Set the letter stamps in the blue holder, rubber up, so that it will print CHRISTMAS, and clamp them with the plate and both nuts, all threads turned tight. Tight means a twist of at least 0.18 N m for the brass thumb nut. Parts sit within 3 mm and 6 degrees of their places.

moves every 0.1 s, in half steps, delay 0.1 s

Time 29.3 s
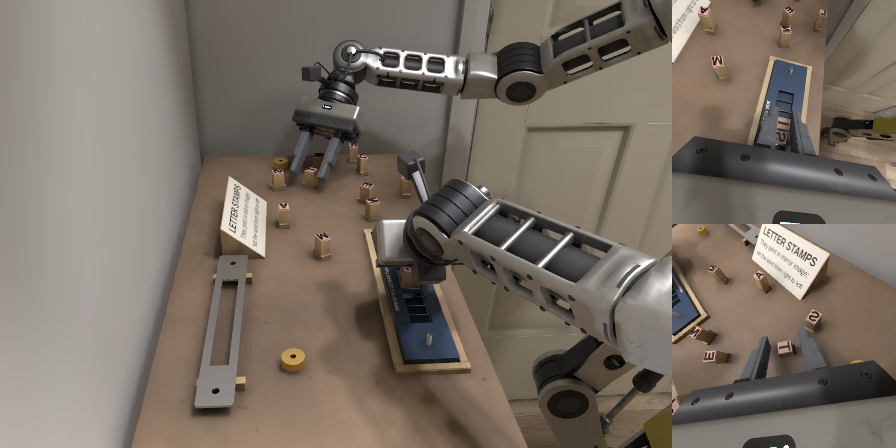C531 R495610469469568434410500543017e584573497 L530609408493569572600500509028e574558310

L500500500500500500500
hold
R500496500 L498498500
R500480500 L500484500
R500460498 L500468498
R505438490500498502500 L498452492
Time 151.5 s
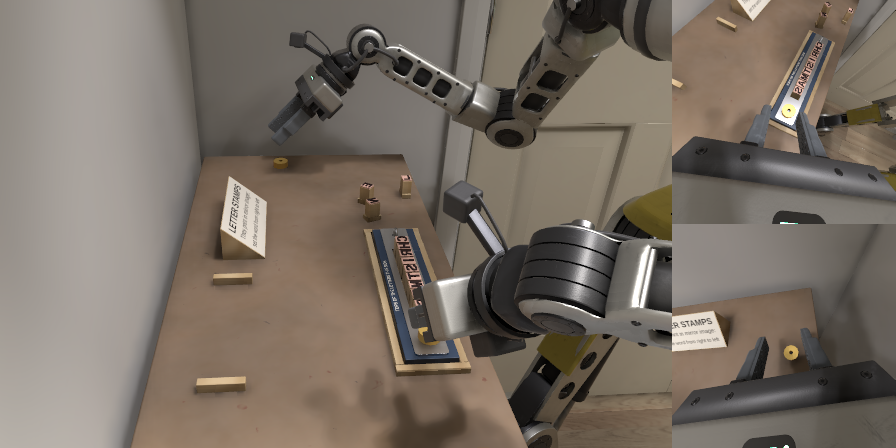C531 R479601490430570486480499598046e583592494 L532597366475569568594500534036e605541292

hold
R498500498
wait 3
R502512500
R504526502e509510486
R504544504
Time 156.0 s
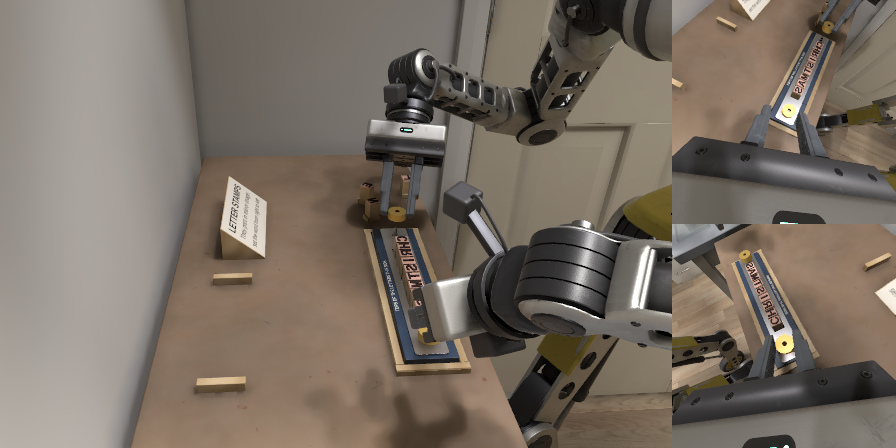C531 R528604426487570430401499517025e594592495 L532597365475569568594500534036e605541292

R500518500
R500518500
R500516500
R500514500
hold
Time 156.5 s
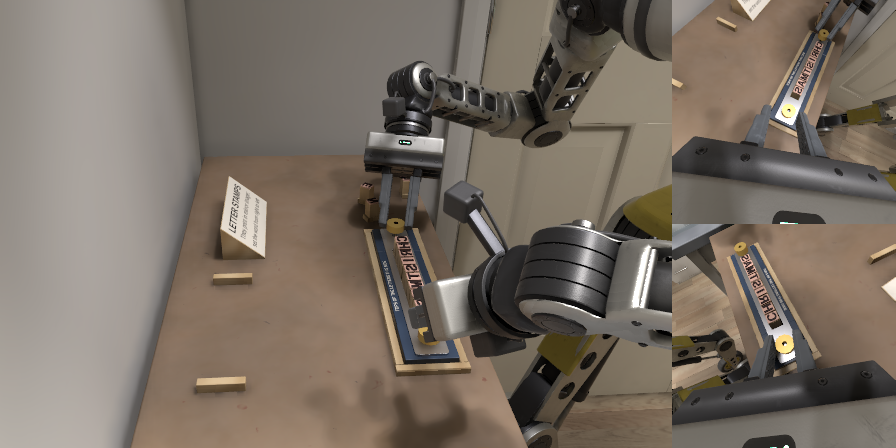C531 R527609426488570430401500517025e596592495 L532597365475569568594500534036e605541292

hold
R500500500500500500510
R500500500500500500508
hold
hold
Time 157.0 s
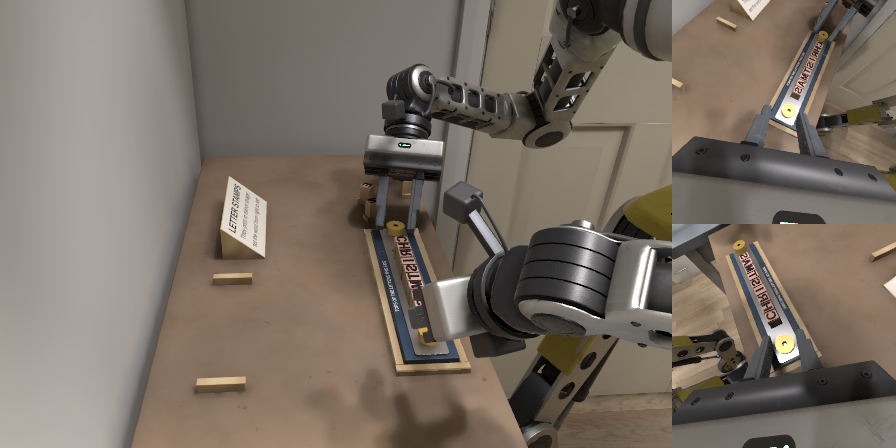C531 R527609426488570430401500517033e596592495 L532597365475569568594500534036e605541292

R500492500 L498502500498492498500
R500478500 L496502500494480498500
R500468500500498500500 L494502502492470496500e496454498
R502468500502496500500 L496504502492464496500
R502470500502494500500 L496506500492462494500e479424515
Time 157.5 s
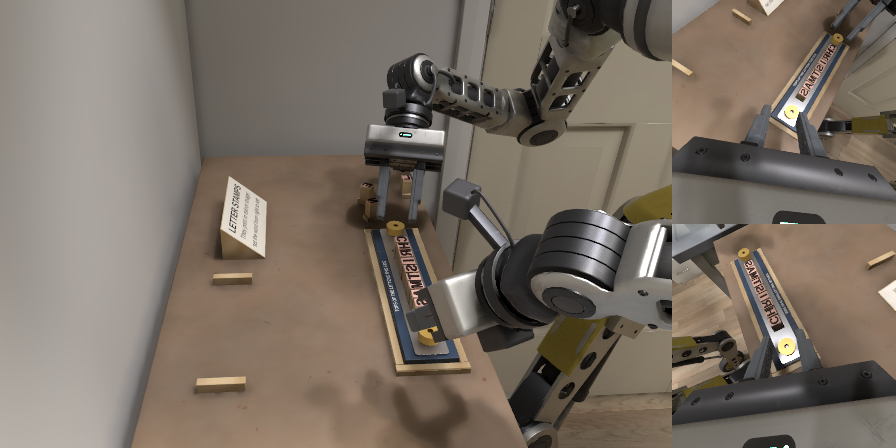C531 R528603426488570430401499516033e593592496 L531598366465573558586500552036e604533292

R502470500502494500503 L496504500490462493500
R502478500504486500500 L496504500490462493500e470426532
R504490500508476500500 L498506500492460492500e483476517
R504500500510470499500 L498506498495460490500e492516504
R504502500510468499500 L496504498494460492500
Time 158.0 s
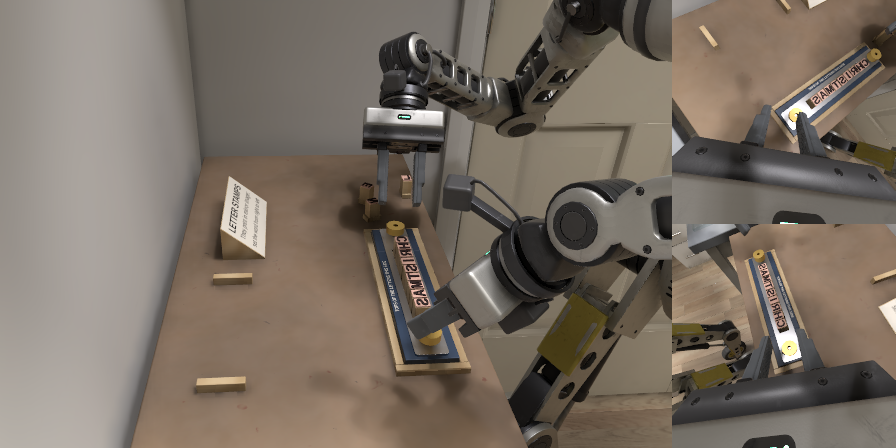C531 R528599426500574433400499499036e583588499 L530599366453580538562500578036e598521297

R506504500514456501500e436480506 L496504498493450490500
R510508503520440505500 L496506498493436486500
R508510504522428507500e403442517 L498508500495426482500
R506508506522424509500e399422520 L500508500497422480500
R504508508519426513500e410430505 L504508502499422478500
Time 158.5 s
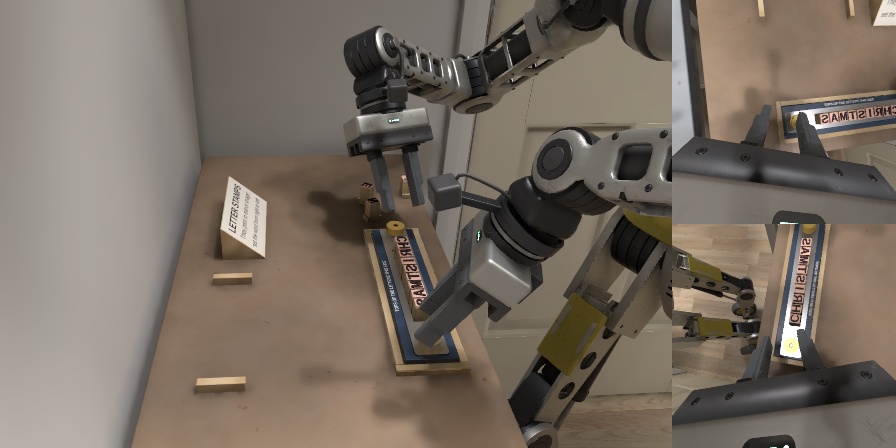C531 R530601427528585455416499445036e560576503 L530601365453588505509499600036e590525305

R504508506517426517500e422442492 L506508502501422478500
R502508506515426519500e433452484 L506508502503422478500
R500508506513426521500e443456481 L508508504507424480500
R498508504511426523500e453464479 L508508508511424483500
R496508504507426522500e461468480 L507508510513424485500
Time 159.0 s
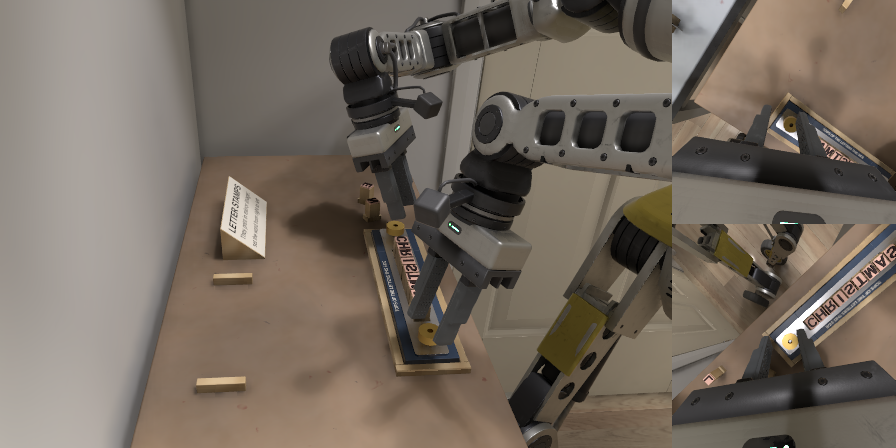C531 R530603429531595490471499404036e543563499 L531603367477596484441499580036e581529317

R494508502503426524500e475482485 L507508512515424485500
R494506502501426524500 L505506512517424487500
R494506498497424524500 L503506512519424491500
R494506496493424524500 L503508514520424493500
R494506496491432520500 L501506514520430495500
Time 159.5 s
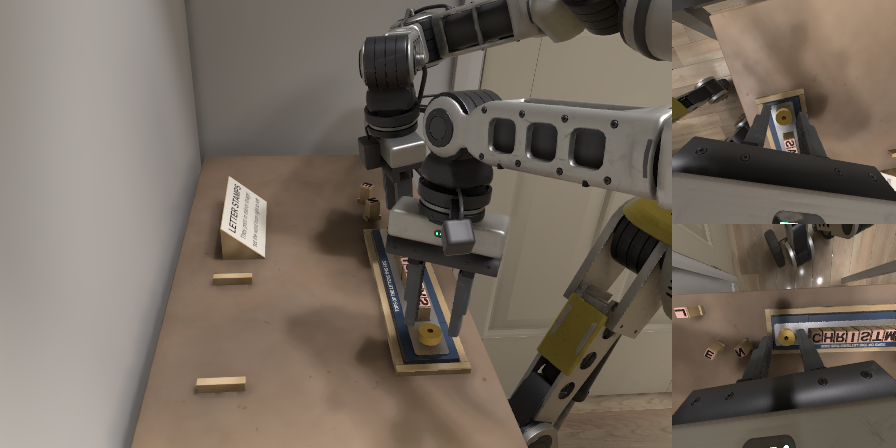C531 R528605428507600503546500411036e539560496 L533605371499600493401500515036e579535321

R494504496491442518500 L501506512516440499500
R496504496493460512500 L500504508510458501500
R498502498496480504500 L500502506506480500500
R500500500498494500500 L500500502504494500500
R500500500
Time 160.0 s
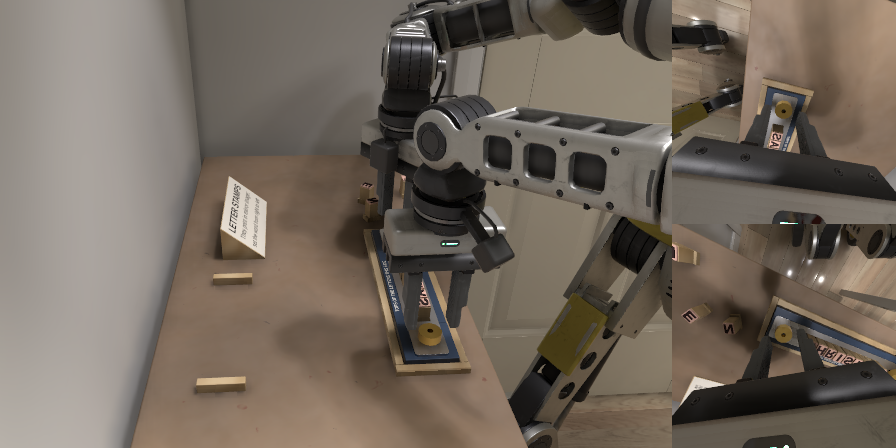C531 R528605428500600500566500425036e540559498 L533606372500600501401500489036e580538319

L500500500500500500500
hold
hold
R500504500 L500504500
R500512500 L500512500
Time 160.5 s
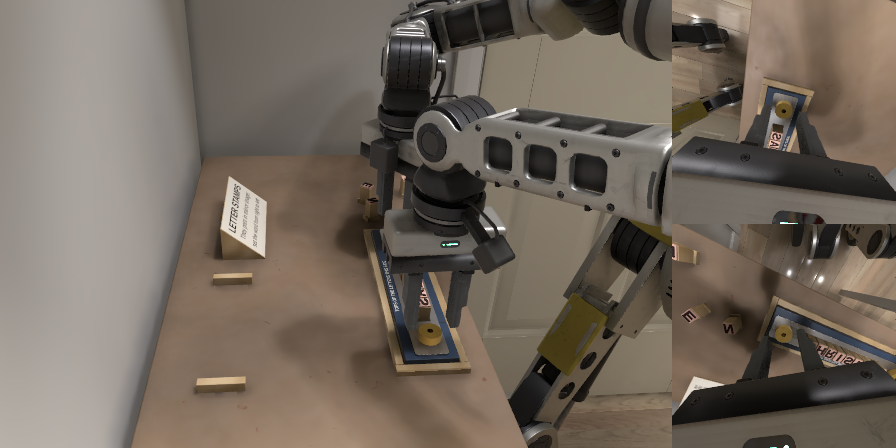C531 R528606428500600500566500425036e540559498 L533606372500600500401500489036e580538319

R500522500 L500520500
R500526500 L500526498
R500522500 L502522498
R500512500500500500482 L500512500500500500482
hold
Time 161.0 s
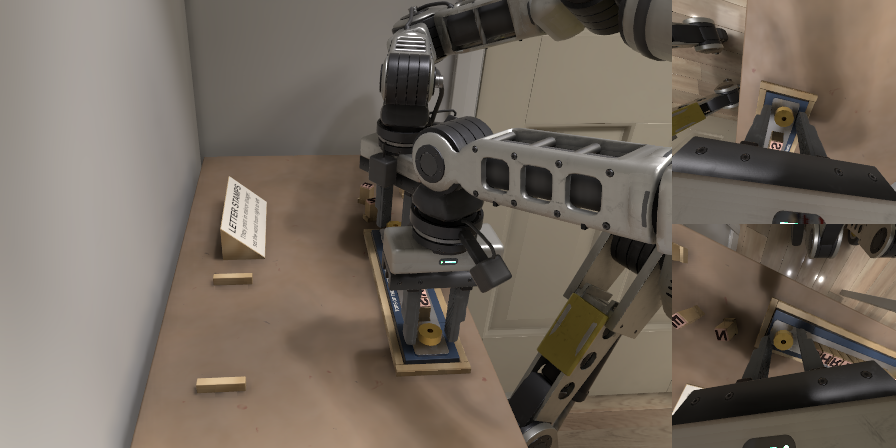C531 R528611428500600500566500425024e541560499 L533611372500600500401500489031e580540320

hold
hold
R500500500500500500493
R500500500500512500504 L500500500500512500492
R500500500500532500500 L500500500500532500500
R500500500500562500500 L500500500500562500500
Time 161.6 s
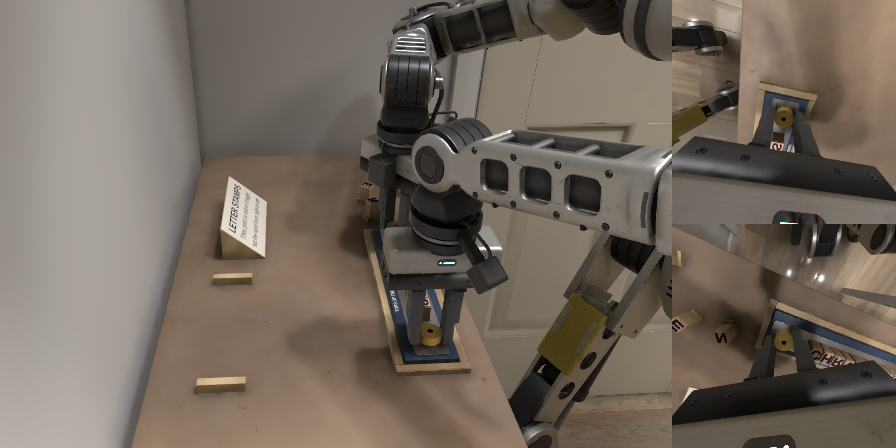C531 R528611428500600500553500415024e541560499 L533611372500600500400500506025e580540320

R500500500500592500500 L500500500500592500500
R500500500500610500500 L500500500500610500500
R500500500500616500500 L500500500500616500500
R500500498500618500500e510524495 L500500500500618500500
R500500498500618500500 L502500500500618500500
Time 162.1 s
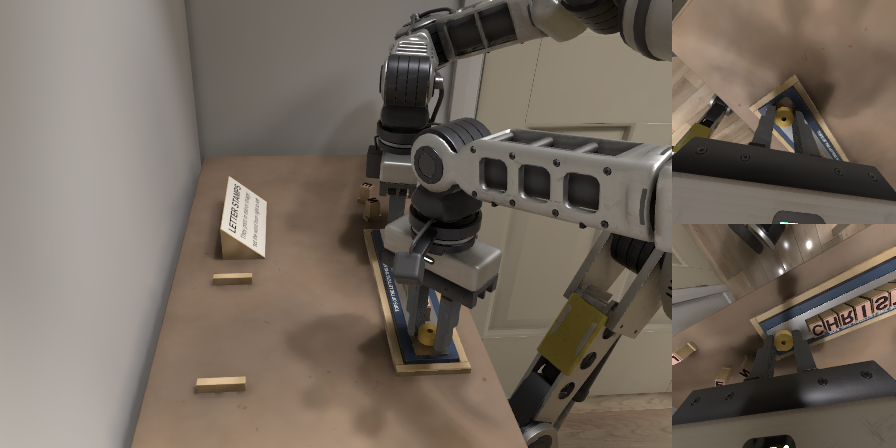C531 R528611428500600500465500406024e543564498 L533611372500600500444500583025e580540320

R500500498500618500500 L502500500500618500500
R500500498500618500500 L502500500500618500500
R500500498500618500500 L502500498500618500500
R500500498500618500500e502506498 L502500498500618500500
R498500500500618500500 L502500498500618500500
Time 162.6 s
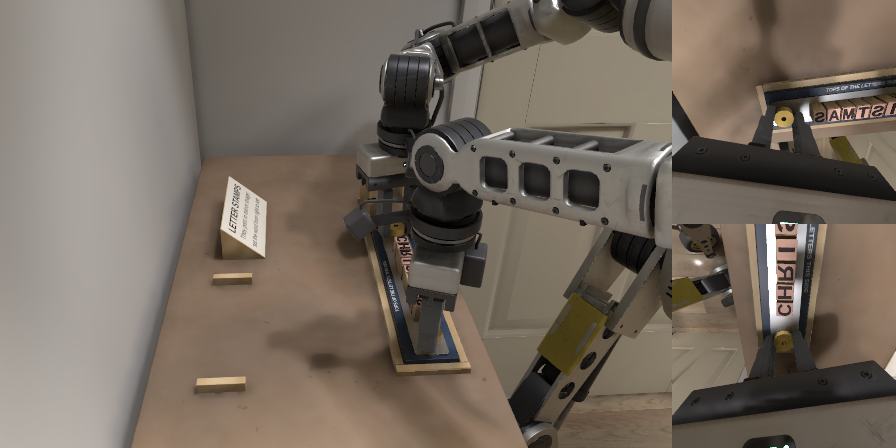C531 R528611428500600500400500499023e545568497 L533611372500600500557500582025e580539320

R498500500500618500500e498496502 L502500498500618498500
R500500500500618500504 L502500498500618498500
R500500500500618500500e498496502 L500500498500618500500
R500500500502618500500 L500500498500618500500
R500500500500618500500e500498500 L500500498498618500500
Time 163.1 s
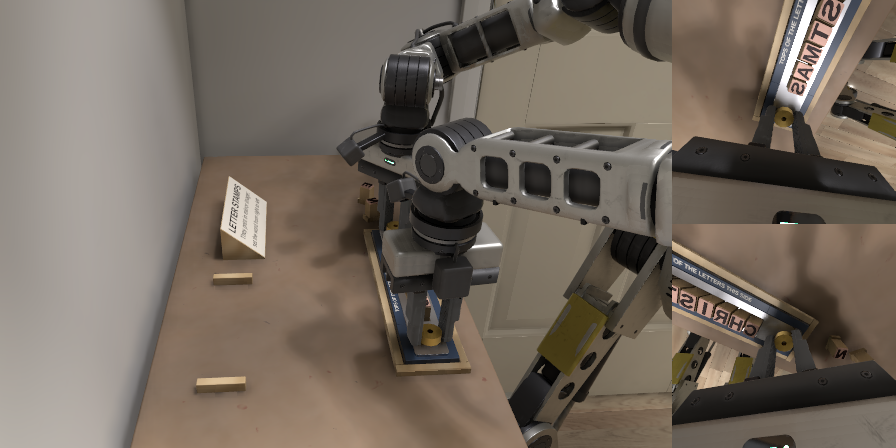C531 R528611428500600500444500583023e545569497 L533611372500600500600500498025e580538320

R500500500500618500500 L500500498498616500500
R500500500500618500500e498496500 L500500498500616500500
R500500500500618500500e498496500 L500500498500618500500
R500500498500616500500e498498500 L500500498500618500500
R500500498500604500500e498498500 L500500498500606500500
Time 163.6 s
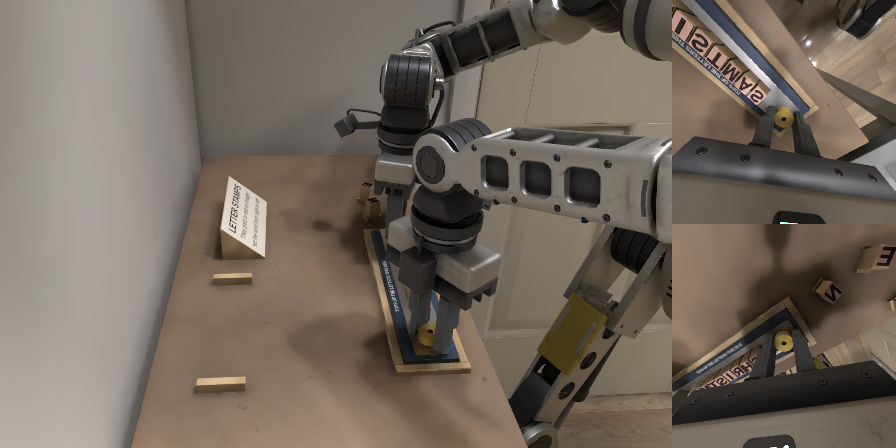C531 R528611428500600500547500588023e545568497 L533611372500600500545500411025e580538320

R500500498500586500500 L498500498500586500500
R500500498500556500500 L498500498500556500500
R500500498500526500500 L498500498500526500500
hold
hold
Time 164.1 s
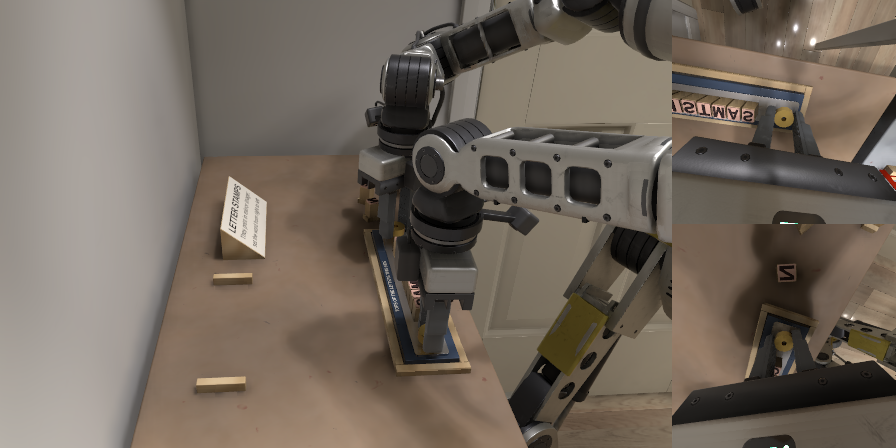C531 R528611428500600500581500559023e546569497 L533611372500600500502500400025e580538320

R500500498500500500512 L498500498500498500510
hold
hold
hold
R500500500500494500500 L502500502500496500500
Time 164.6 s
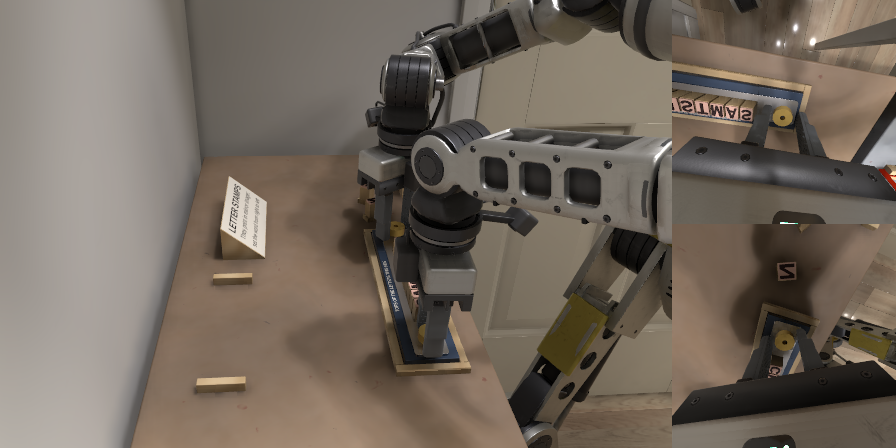C531 R528611428500600500581500559035e546569496 L533611372500600500502500400035e580538320

R500500500500476500500 L502500502500478500500
R500500500500454500500 L500500500500454500500
R500500500500422500500 L500500500500422500500
R500500500500398500500 L500500500500396500500
R500500500500386500500 L500500500500386500500
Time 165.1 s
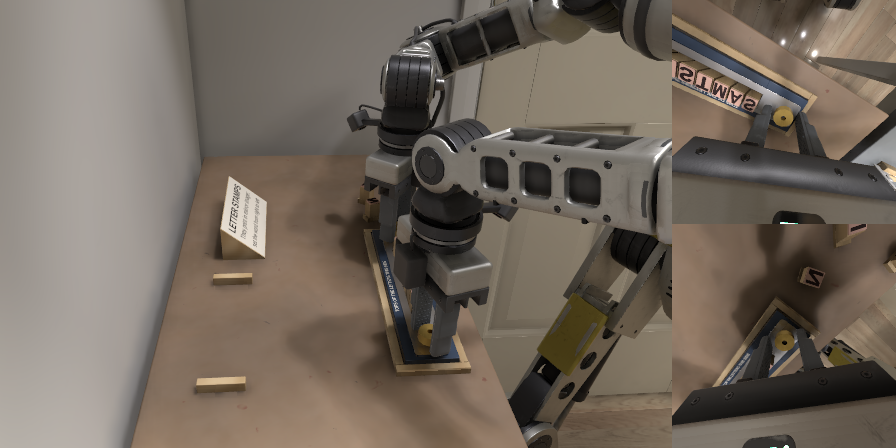C531 R528611428500600500528500596035e544566497 L533611372500600500563500422035e580538320

R500500500500382500500 L500500500500384500500
R500500502500382500500 L500500500500382500500
R500500500500382500500 L500500500500382500500e498494502
R500500500500382500500 L500500500500382500500
R500500500500384500500 L500500500500382500500
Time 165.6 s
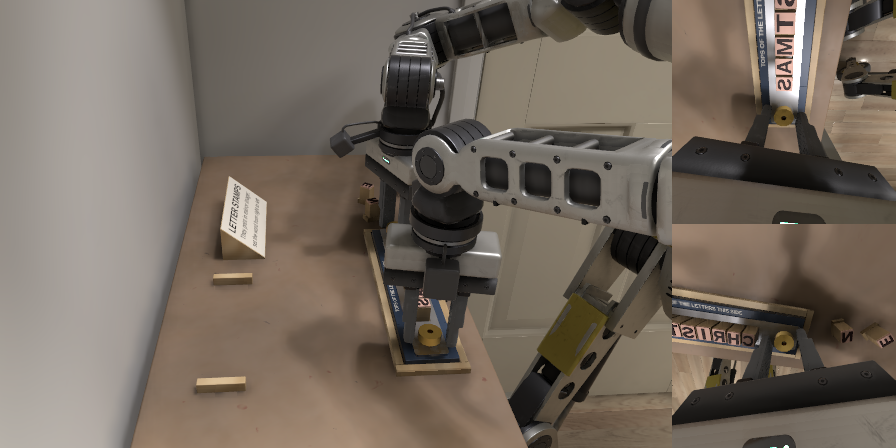C531 R528611428500600500435500576035e542562498 L533611372500600500600500509035e580538320

R500500500500384500500 L500500500500382500500
R500500500500382500500 L500500500500382500500
R500500500500382500500 L500500500500382500500
R500500500500382500500 L500500500500384500500
R500500500500382500500 L500500500500384500500
